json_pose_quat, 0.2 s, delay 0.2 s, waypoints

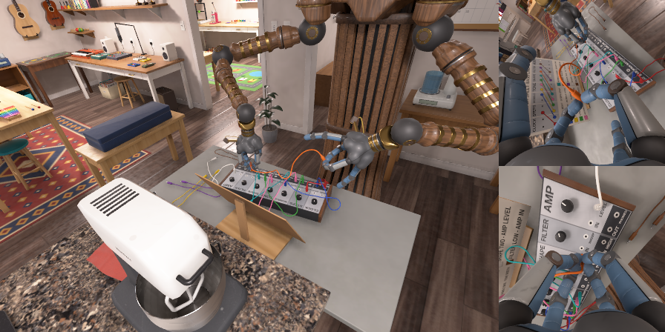R 547 -316 128, 0 0 -100, -95 32 0, 4, tips 0 -11 178, 12 0 178, 0 13 178, -12 0 178. L 574 56 298, 12 -80 -59, -99 -15 -1, 3, tips 0 12 163, 115 0 177, 0 -11 163, -115 0 177. Base. Camera 1343 325 879, -62 -51 -59, -58 81 -9
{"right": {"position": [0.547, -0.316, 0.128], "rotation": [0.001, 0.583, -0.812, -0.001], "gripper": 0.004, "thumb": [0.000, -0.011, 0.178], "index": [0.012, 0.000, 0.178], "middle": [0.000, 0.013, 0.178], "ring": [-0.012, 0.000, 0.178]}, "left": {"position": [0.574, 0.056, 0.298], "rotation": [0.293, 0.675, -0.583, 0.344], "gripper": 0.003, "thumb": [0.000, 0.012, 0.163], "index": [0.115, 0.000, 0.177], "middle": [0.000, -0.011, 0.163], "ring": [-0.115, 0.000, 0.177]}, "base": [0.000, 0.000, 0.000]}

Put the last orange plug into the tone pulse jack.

{"right": {"position": [0.546, -0.316, 0.123], "rotation": [0.000, 0.581, -0.814, 0.000], "gripper": 0.000, "thumb": [0.000, 0.018, 0.156], "index": [-0.027, 0.000, 0.144], "middle": [0.000, -0.029, 0.143], "ring": [0.028, 0.000, 0.143]}, "left": {"position": [0.572, 0.053, 0.301], "rotation": [0.296, 0.673, -0.583, 0.346], "gripper": 0.000, "thumb": [0.000, -0.008, 0.145], "middle": [0.000, 0.018, 0.135], "ring": [-0.115, 0.000, 0.178]}, "base": [0.000, 0.000, 0.001]}
